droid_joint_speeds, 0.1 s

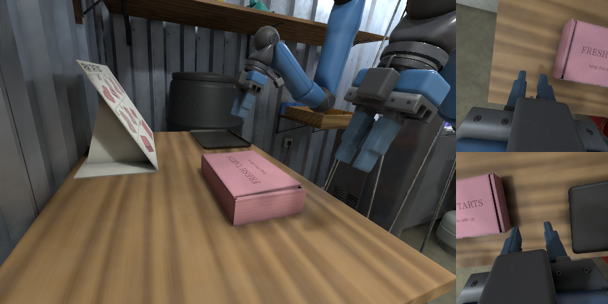R joints 5 -1 128 1 -108 4, 458 -247 973, 33 -2 -94, -14 -99 -3, 40. L joints -7 9 116 3 -106 -1, 521 148 973, 32 -9 -94, -17 -99 4, 22. Torso joints 718. Base. Camera 834 295 1068, -51 -80 -32, -85 52 7

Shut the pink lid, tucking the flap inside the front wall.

[0.00, -0.02, 0.03, 0.00, -0.01, 0.00, 0.58, 0.01, -0.02, 0.03, 0.00, 0.00, -0.01, 0.77, 0.000, 0.000, 0.000, 0.00]
